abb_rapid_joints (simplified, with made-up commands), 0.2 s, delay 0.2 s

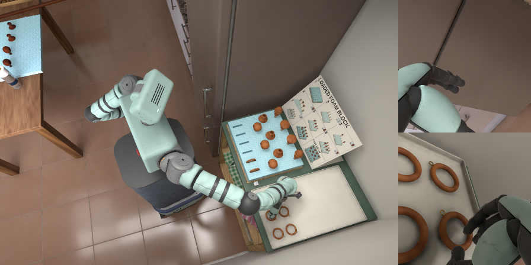R joints 69 72 -98 70 -124 106 -54, 402 -536 853, 1 0 -100, -82 -57 0, 10, tips 14 23 90, 14 56 91, 6 36 62. L joints -57 17 0 109 6 0 -6, 83 384 692, 17 29 -94, -98 8 -16, 81, tips 13 10 103, 18 -89 104, 3 -90 105. Torso joints 286. Base. Camera 24 -556 2216, 15 39 -91, 90 -43 -3
T_ROB_R: MoveAbsJ [68.8,71.5,-98.1,70.3,-124.3,106.0,-54.3], v10, fine, tool0;
T_ROB_R: g_MoveTo 10.3;
T_ROB_R: Set_thumb [14.3,23.3,90.5];
T_ROB_R: Set_index [14.4,56.0,91.4];
T_ROB_R: Set_middle [5.6,36.3,62.2];
T_ROB_L: MoveAbsJ [-57.2,17.3,0.1,108.9,5.8,-0.3,-5.6], v10, fine, tool0;
T_ROB_L: g_MoveTo 80.6;
T_ROB_L: Set_thumb [12.8,10.3,103.3];
T_ROB_L: Set_index [17.8,-89.0,104.3];
T_ROB_L: Set_middle [3.4,-89.5,105.2];
Set_torso [286.2];
Set_base [0.0,0.0,0.0];

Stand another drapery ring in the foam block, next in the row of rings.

T_ROB_R: MoveAbsJ [66.4,68.7,-97.7,66.8,-123.5,103.7,-54.4], v80, fine, tool0;
T_ROB_R: Set_index [14.0,56.0,91.3];
T_ROB_R: Set_middle [5.6,36.3,62.3];
Set_base [-0.1,0.0,0.0];
